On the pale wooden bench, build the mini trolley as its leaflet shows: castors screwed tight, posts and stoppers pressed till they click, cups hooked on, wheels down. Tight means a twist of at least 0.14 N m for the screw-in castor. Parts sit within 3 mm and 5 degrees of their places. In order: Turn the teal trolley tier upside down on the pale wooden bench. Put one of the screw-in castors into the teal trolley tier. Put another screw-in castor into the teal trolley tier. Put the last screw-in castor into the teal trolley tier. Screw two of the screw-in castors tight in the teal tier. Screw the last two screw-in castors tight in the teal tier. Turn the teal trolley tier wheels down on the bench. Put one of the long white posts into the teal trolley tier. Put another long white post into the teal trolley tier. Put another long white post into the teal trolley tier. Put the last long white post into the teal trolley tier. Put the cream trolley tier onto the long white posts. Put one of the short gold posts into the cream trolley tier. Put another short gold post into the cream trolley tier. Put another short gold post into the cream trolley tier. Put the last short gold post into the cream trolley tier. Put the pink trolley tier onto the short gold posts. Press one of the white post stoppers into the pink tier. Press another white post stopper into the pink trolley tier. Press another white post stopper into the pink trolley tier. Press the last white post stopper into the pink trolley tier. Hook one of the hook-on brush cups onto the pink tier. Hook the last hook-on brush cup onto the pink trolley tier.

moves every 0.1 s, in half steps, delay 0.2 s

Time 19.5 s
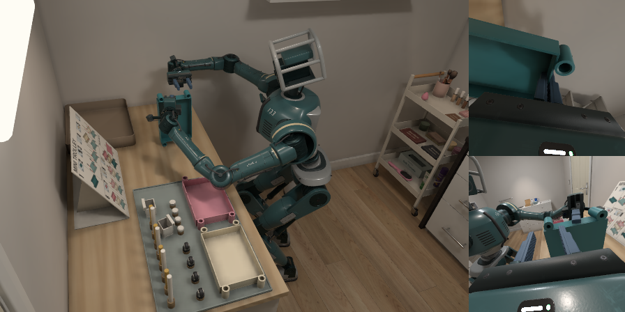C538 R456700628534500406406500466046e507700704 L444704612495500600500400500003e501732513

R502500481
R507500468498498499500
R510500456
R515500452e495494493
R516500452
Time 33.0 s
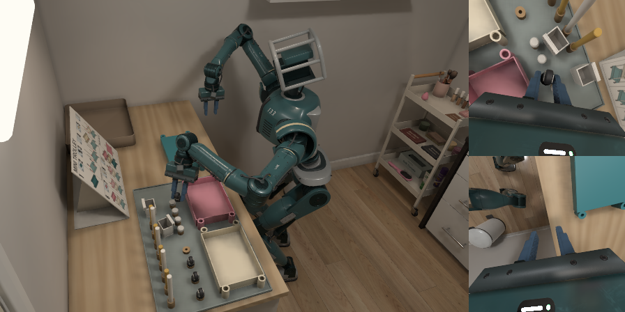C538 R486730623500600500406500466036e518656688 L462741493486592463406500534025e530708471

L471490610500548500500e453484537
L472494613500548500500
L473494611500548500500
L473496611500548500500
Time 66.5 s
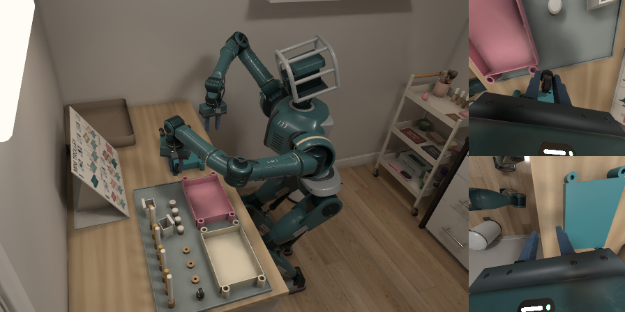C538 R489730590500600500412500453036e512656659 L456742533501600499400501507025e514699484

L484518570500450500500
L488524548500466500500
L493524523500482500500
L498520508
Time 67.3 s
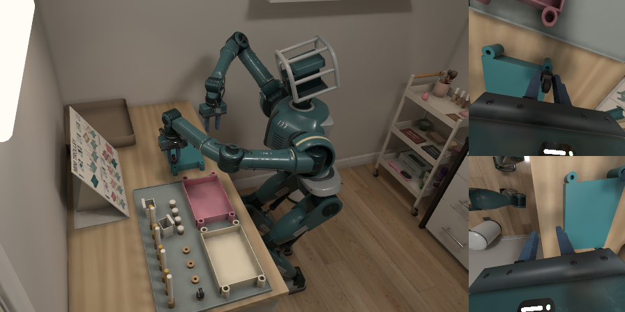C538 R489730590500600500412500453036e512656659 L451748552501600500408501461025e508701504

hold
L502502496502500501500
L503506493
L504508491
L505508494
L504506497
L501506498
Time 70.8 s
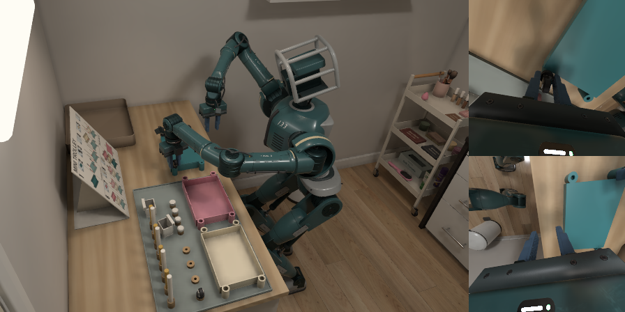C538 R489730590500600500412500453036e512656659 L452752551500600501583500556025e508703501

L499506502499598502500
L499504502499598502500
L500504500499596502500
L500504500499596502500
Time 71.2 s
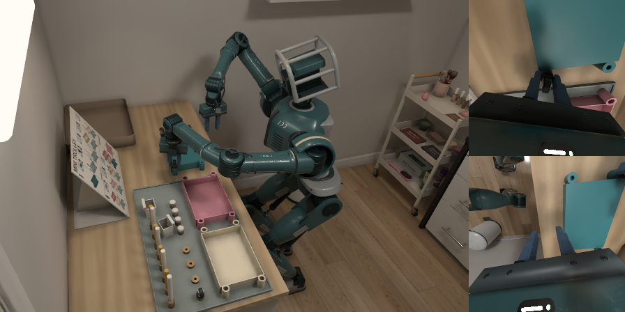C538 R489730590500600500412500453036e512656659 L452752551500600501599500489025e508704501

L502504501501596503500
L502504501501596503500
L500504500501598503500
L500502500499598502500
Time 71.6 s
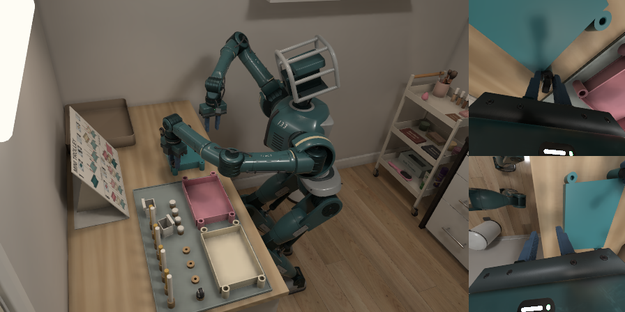C538 R489730590500600500412500453036e512656659 L452753551501600500570500428025e508703501

L500504500499596502500
L500504500501596503500
L500504500499582502500
L500504500500548500500
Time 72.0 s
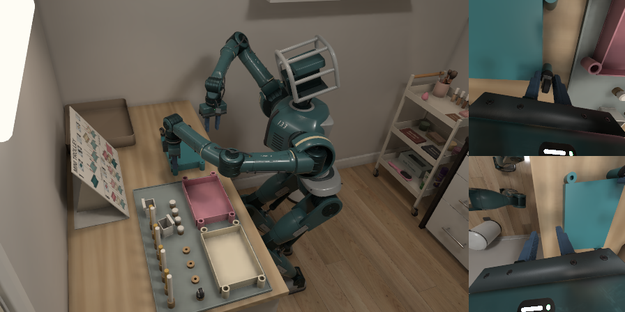C538 R489730590500600500412500453036e512656659 L452753551500600500507500400025e508703501

hold
hold
L500500500500500500500
hold
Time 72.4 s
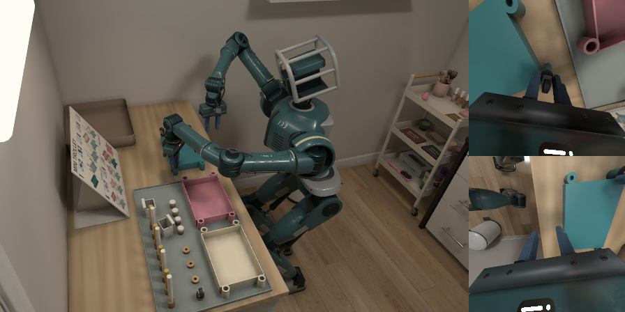C538 R489730590500600500412500453036e512656659 L452753551500600501469501405025e508704501

hold
hold
L500500500500500500511
hold
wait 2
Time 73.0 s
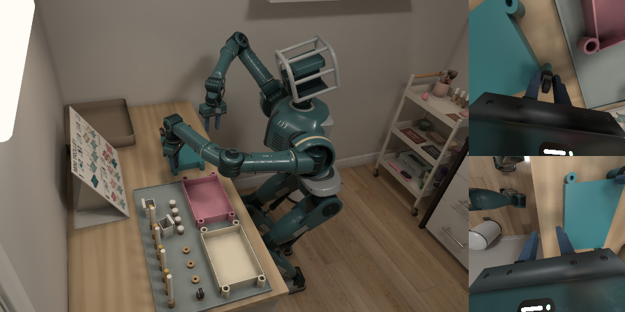C538 R489730590500600500412500453036e512656659 L452753551500600500469500405029e508703501

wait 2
L500492500500498500500
L500482500
L500464500
L501448498500498500500
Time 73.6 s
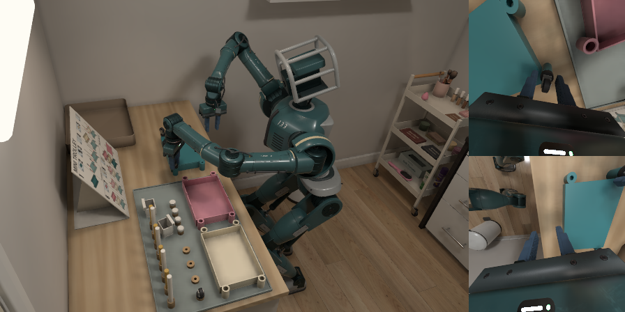C538 R489730590500600500412500453036e512656659 L452752551500600500470500405036e508703501

L504440487500488500500
L506446474500472500500
L511462454500452500500
L516480439501434498500
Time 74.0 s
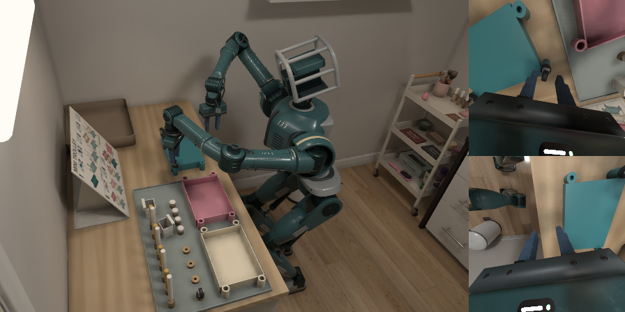C538 R489730590500600500412500453036e512656659 L453741549500600500475500403036e508698501

L520494423501420498500
L520500418501412498500
L521502415501408498500
L523502416501410498500
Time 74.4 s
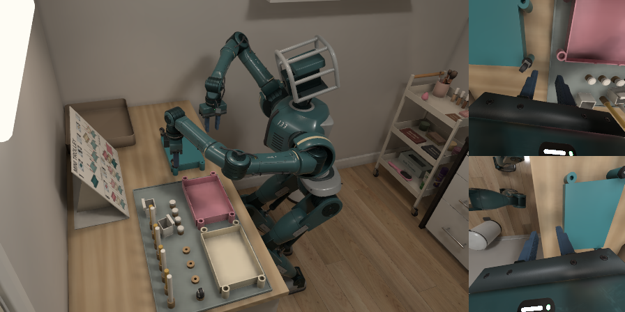C538 R489730590500600500412500453036e512656659 L456737536499600500524501403036e512696490

L523502416501410498500
L521502415501408498500
L521502415501408498500
L521502415501408498500
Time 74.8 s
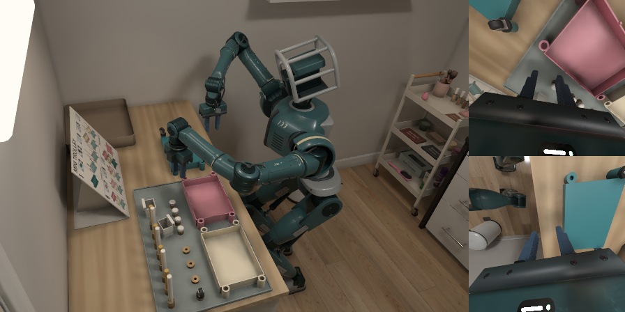C538 R489730590500600500412500453036e512656659 L461738519499600501578501437036e519697475

L521502415501408498500
L521502415499408497500
L521502415499410497500
L523502416500410500500
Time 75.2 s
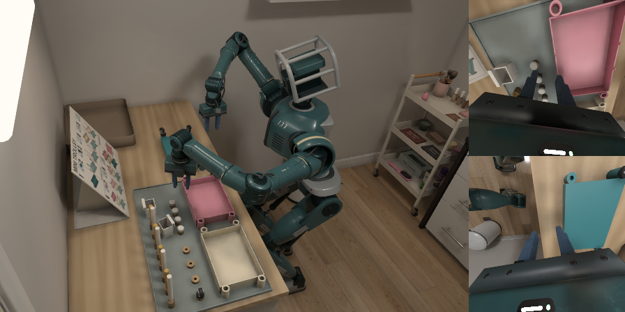C538 R489730590500600500412500453036e512656659 L465738501500600501600501499036e528698464

L523502416500410500500
L521502415500408500500e545494466
L521502417501410498500e544498470
L522500417501410498500e539500475
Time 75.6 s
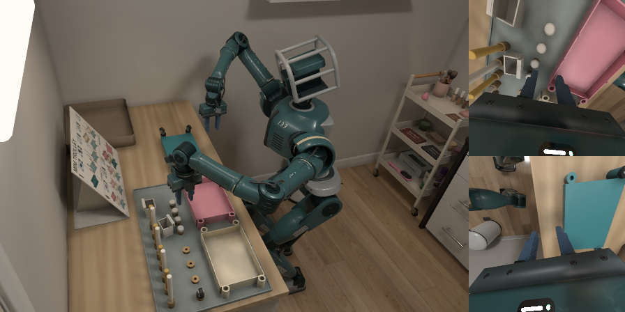C538 R489730590500600500412500453036e512656659 L470739483500600500580500560036e537699455

L523502416501408498500
L521502415500410500500
L522502413500410500500
L523502416500410500500
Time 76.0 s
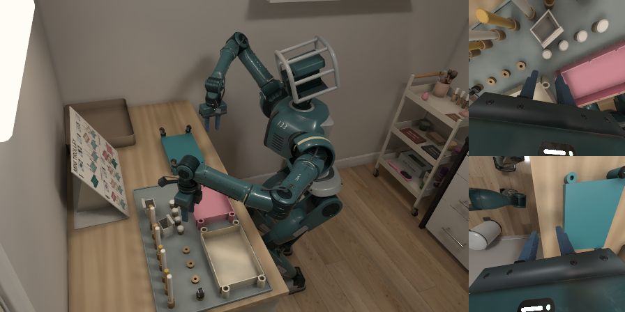C538 R489730590500600500412500453036e512656659 L475739466500600500527500596036e545699450

L523502416500408500500
L521502415500408500500
L521502415500410500500
L521504415501410498500
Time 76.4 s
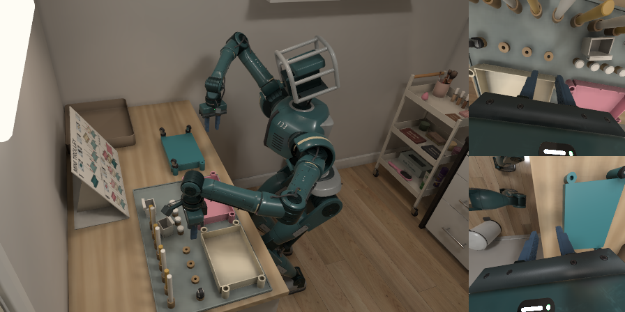C538 R489730590500600500412500453036e512656659 L480739448500600500463500593036e552700446

L523502416500410500500
L523502416500408500500
L522502417500410500500e505492498
L521504417500410500500
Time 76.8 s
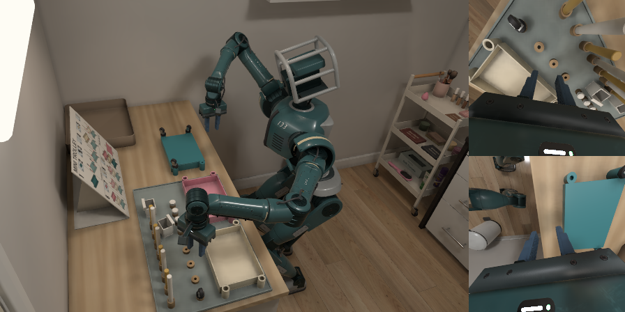C538 R489730590500600500412500453036e512656659 L484740431500600500414500551036e556701445

L521506421500416500500
L519512429500424500500
L515520447500442500500
L509526464500460500500
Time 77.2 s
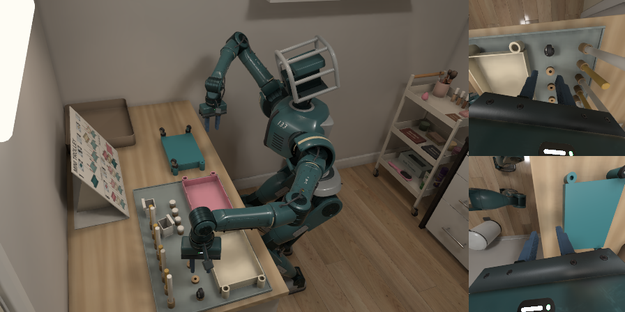C538 R489730590500600500412500453036e512656659 L489741414500600500400500490036e556700445

L505526480500480500500
L502520492
L501510498
L500504500498500499500
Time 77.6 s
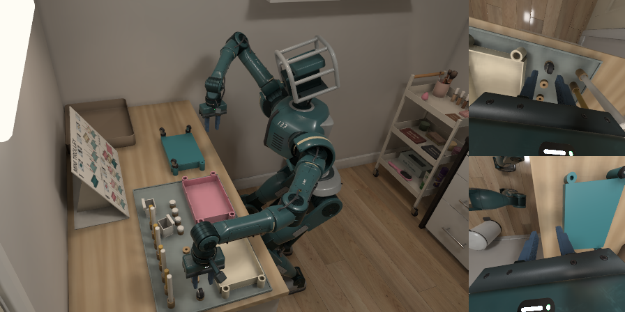C538 R489730590500600500412500453036e512656659 L490746407500600501406500466036e554701445

hold
hold
hold
L496508500501500503495
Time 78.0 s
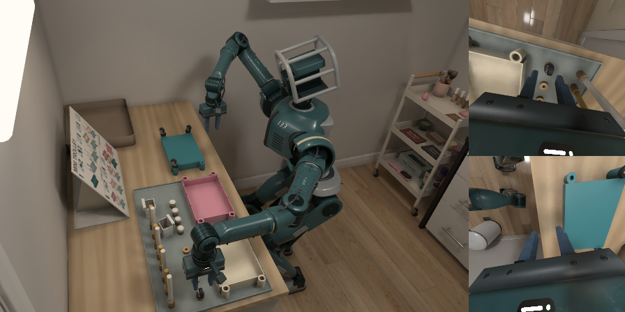C538 R489730590500600500412500453036e512656659 L491746407500600500406500465036e555702445

L493520501501502503500
L494536499
L494546499500502500500
L496546500
L497538501
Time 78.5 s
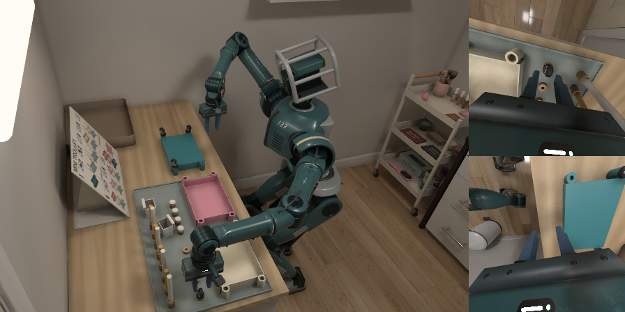C538 R489730590500600500412500453036e512656659 L489750407499600500406499466031e554703445

L500526500
L500516500
L500506500
L500502500
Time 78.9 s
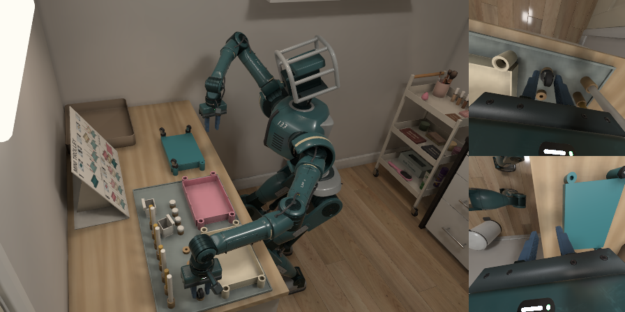C538 R489730590500600500412500453036e512656659 L489758407499600500406500467031e554706445

L500500500500500500469
hold
hold
hold
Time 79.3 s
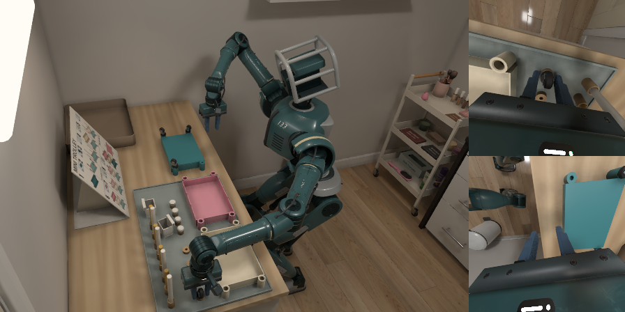C538 R489730590500600500412500453036e512656659 L489759407499600500406500467026e554706445

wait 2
R508502511 L500492500
R516506526 L500482500
R530510548 L500464500
R541516562e525524568 L499452506
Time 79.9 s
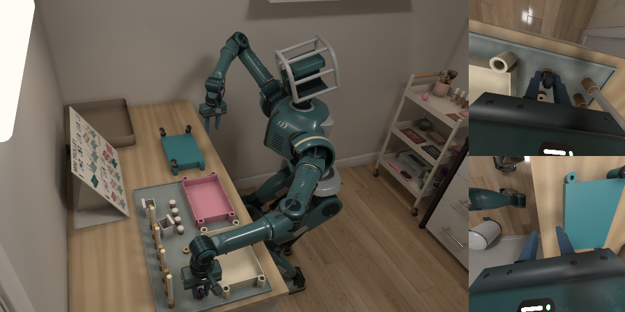C538 R490730591500600500412500453036e513656659 L489759407499600500406500467025e554706445

R547516572e528540580 L498448521500502500500
R548516570e527554582 L498452541
R535512555e519554565 L497466565500504500500
R523508536e513536537 L496480587500506500500
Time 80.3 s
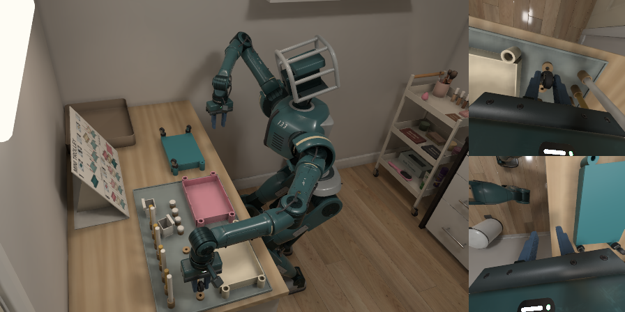C538 R497733602500600500412499453036e518661673 L489750409499600500406499467025e555703445

R510504516e506516516 L495490602500508500500
L495494611503508499500
L494496613503508499500
R500500500 L494498613503508499500
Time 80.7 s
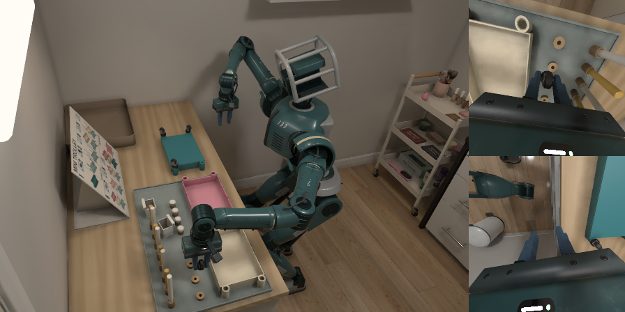C538 R503735611500600500412499453036e521669683 L488745425499600499404499471025e561702443

L494498613503508499500
L494498613503506499500
L494500613500506500500e473492509
L493500615500508500500e470490512
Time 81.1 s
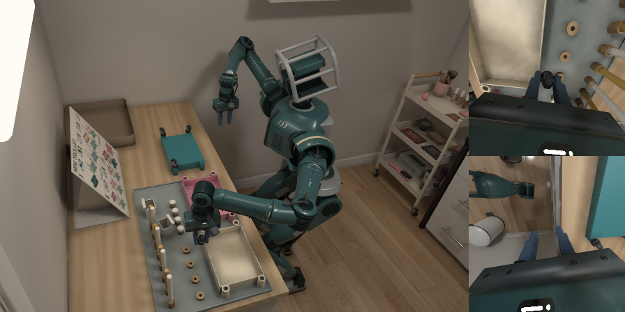C538 R503735611500600500412500453036e521669683 L487744449499600500403499476025e561703443

L494498613502508501500
L494496613503508499500
L494496613503508499500
L494498613501508498500
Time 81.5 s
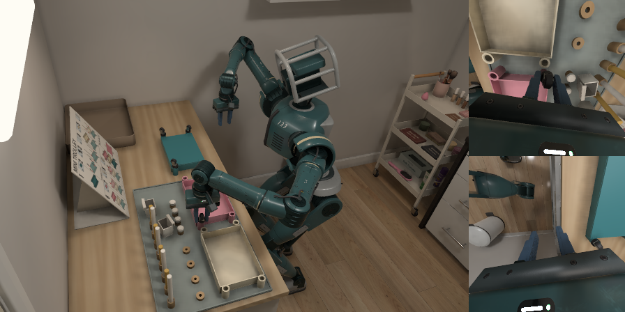C538 R503735611500600500412500453036e521669683 L485744472499600500402499481025e555701445

L494498613500508500500
L493498610502508501500
L494496613502508501500e441486543
L495496611500508500500
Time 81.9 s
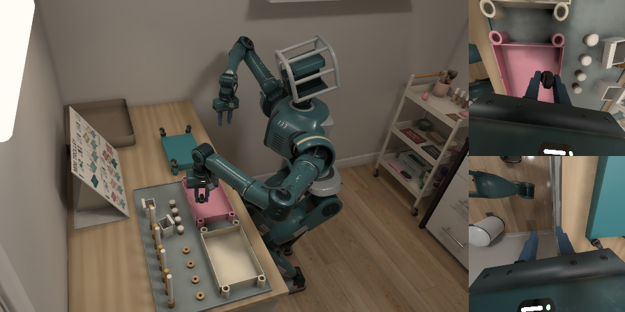C538 R503735611500600500412500453036e521669683 L484744495500600500401500487025e544700451

L495496611500508500500
L495498611503508499500
L494498613503506499500
L494498613500506500500
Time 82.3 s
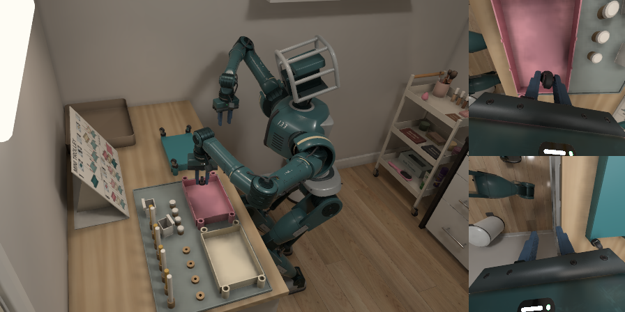C538 R503735611500600500412500453036e521669683 L483743518499600500400499492025e531698461

L496498614500508500500
L495498611502508501500
L495502602502508501500
L496508591500506500500
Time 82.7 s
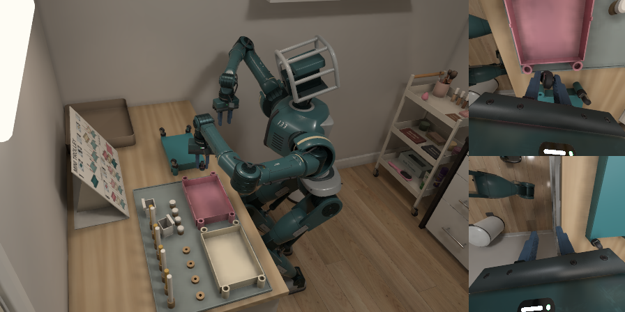C538 R503735611500600500412500453036e521669683 L482743542500600500400500497025e518696477

L497518570500504500500
L497524547
L498524521502502501500
L500520509
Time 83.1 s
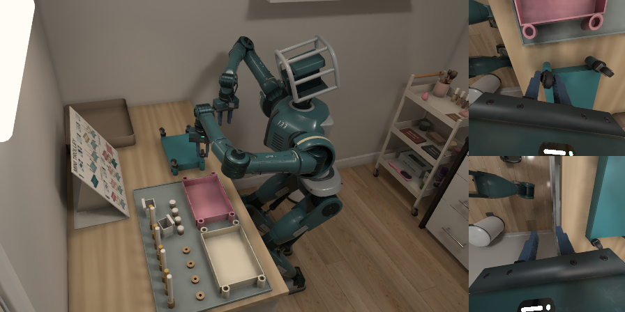C538 R503735611500600500412500453036e521669683 L481744561500600500400500502025e511696492

L500510500
hold
hold
hold
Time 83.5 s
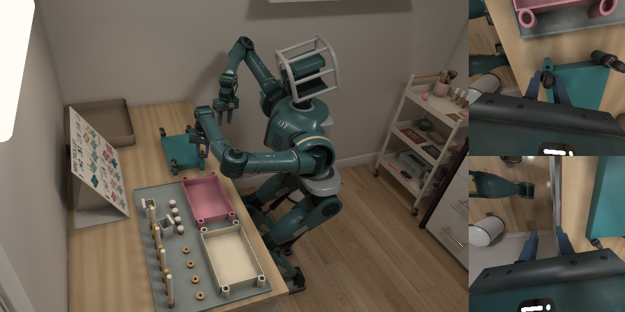C538 R503735611500600500412500453036e521669683 L480748564500600500400500503025e510698494

hold
L500502496
L500506491
L499508488
L499508488
L501508494
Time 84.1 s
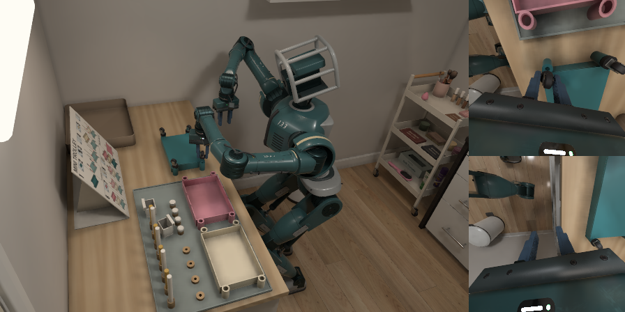C538 R503735611500600500412500453036e521669683 L480749563500600500400500503025e510699493

L501508498
L500508500
L500508500
L501510498
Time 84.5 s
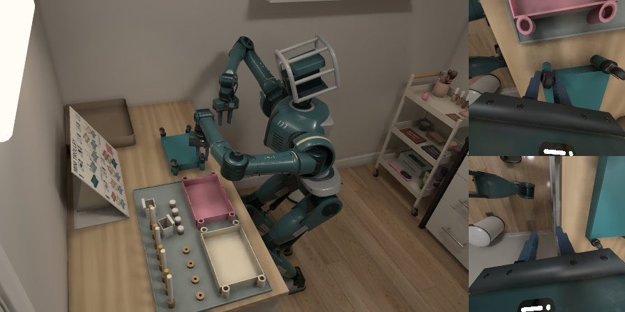C538 R503735611500600500412500453036e521669683 L480750561500600501400500503025e511699492

L501510498
L500508500
hold
hold
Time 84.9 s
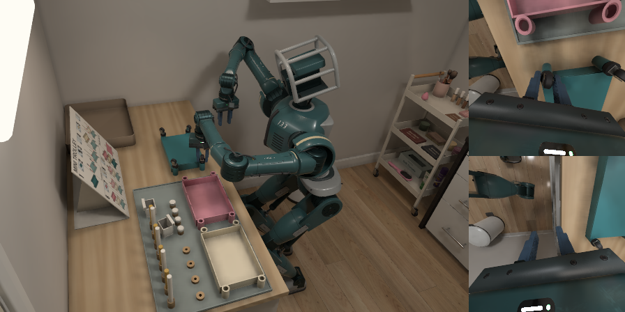C538 R503735611500600500412500453036e521669683 L481752561500600501400500503025e511700492

hold
L500500500
hold
hold
L500502500
L500504500
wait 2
L500506500500520500500
L500504500499558502500
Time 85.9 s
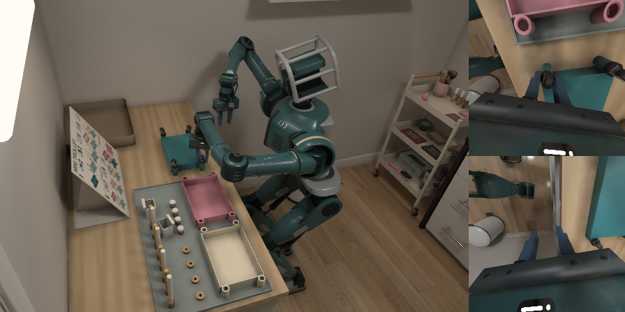C538 R503735611500600500412500453036e521669683 L481753561500600500400500503025e511701492

L500504500499586502500
L500504500499596502500
L500504500499598502500
L498504499500598504500
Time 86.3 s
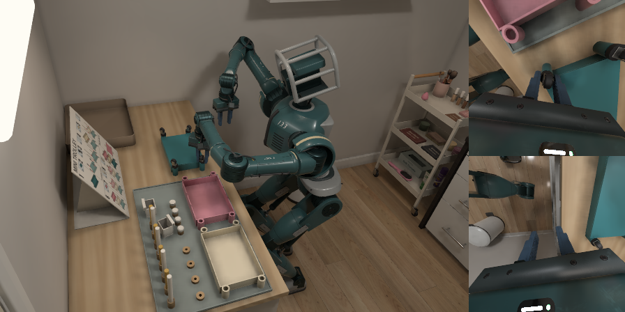C538 R503735611500600500412500453036e521669683 L481753561500600500407500536025e511701492

L498504499500598504500
L498504499500598504500
L500504500501598503500
L500504500499598502500
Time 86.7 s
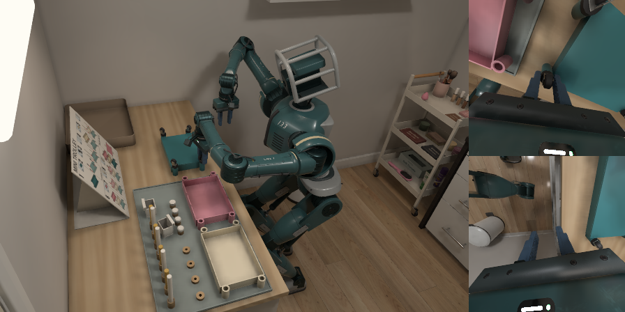C538 R503735611500600500412500453036e521669683 L481753561500600500451500587025e511702492

L499504502499598502500
L499504502501598503500
L499504502501600503500
L500504500498600504500
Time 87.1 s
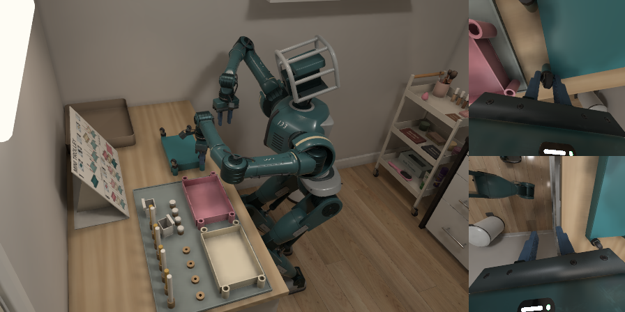C538 R503735611500600500412500453036e521669683 L481753561500600500518500598025e510703492

L500504500498598504500
L500504500499598502500
L500504500499598502500
L499504502499598502500
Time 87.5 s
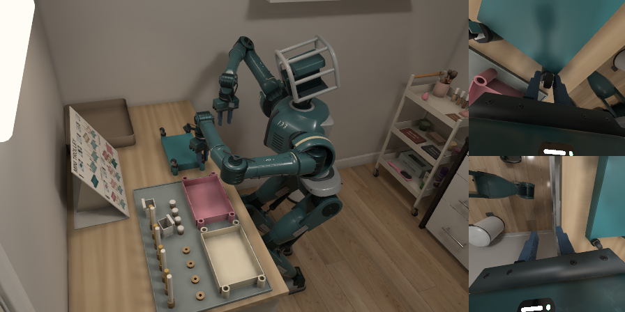C538 R503735611500600500412500453036e521669683 L481753561499600500577500564025e511703492

L499504502498598504500
L500504500500598504500
L500504500500600504500
L500504500499598502500
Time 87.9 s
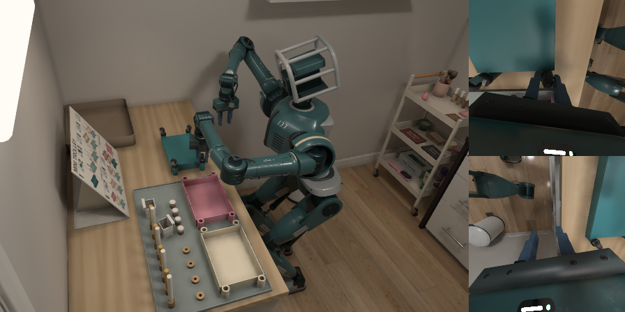C538 R503735611500600500412500453036e521669683 L480753561500600500600500500025e510704492

L500504500499598502500
L500504500499598502500
L500504500498598504500
L502504501501598503500
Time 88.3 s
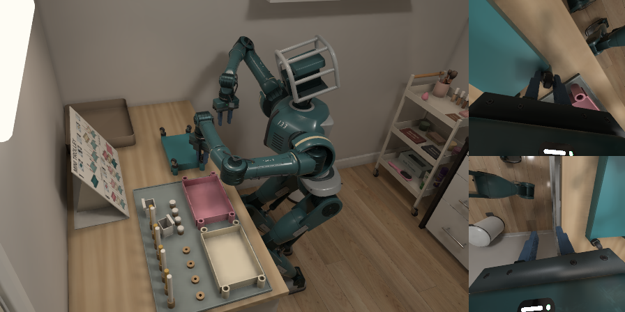C538 R503735611500600500412500453036e521669683 L480753561500600501576500435025e510704492

L502504501501598503500
L502504501499598502500
L500504500499600502500
L500504500499598502500
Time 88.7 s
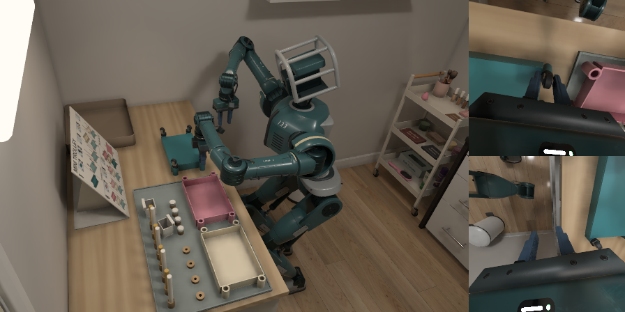C538 R503735611500600500412500453036e521669683 L480753561500600500518500402025e510705492

L500504500499598502500
L500504500499584502500
L501504498499548502500
hold
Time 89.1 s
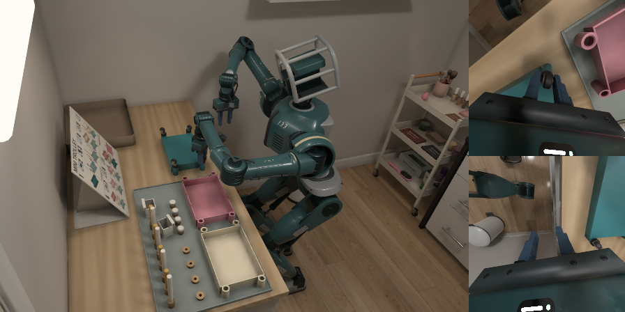C538 R503735611500600500412500453036e521669683 L480753561500600501450500413025e510705492

hold
L500500500500500500500
hold
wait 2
L500500500500500500511
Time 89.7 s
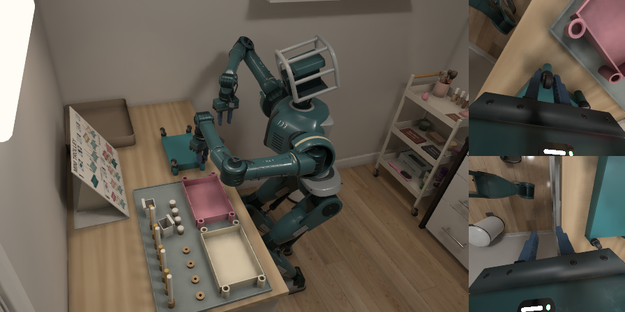C538 R503735611500600500412500453036e521669683 L481753561500600501433501426025e510705492

hold
hold
hold
hold
hold
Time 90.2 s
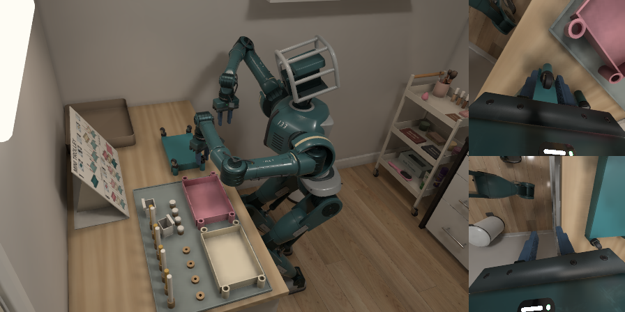C538 R503735611500600500412500453036e521669683 L481753561500600501433501426036e510705492

R487500500500496500506 L500494500
R468500498501490498500 L500484500
R442502496501478498500 L500464500
R418502496500470500500 L500448500499498502500
R395502496500462500500e463506471 L500442500500486500500
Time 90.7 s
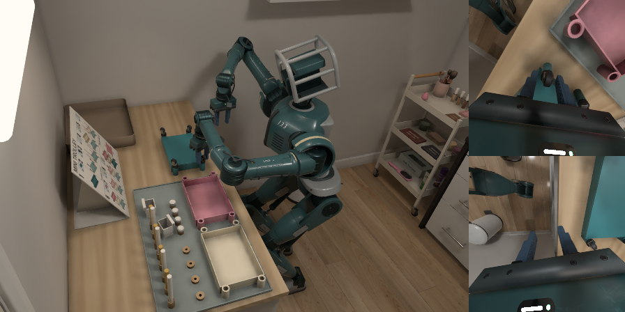C538 R499735610501600500414500449042e520670682 L481751561500600501433500426036e510705492

R380500495502456501500e458504462 L500446500500472500506
R374502494502454501500e453508455 L500460500501450498500
R372502493499454502500e453512450 L500476500501428498500
R374502494499454502500 L500490500501412498500
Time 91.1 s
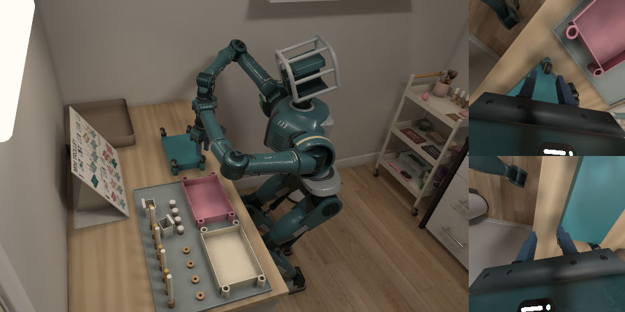C538 R476735609501600500432501427042e512671676 L480740561499600501444500417041e511699493

R374502494501454503500 L500496500500404500500
R378504494501456503500 L500498500501402498500
R387508494502458501500 L502498501501400498500
R410514494499466502500 L500500500501400498500
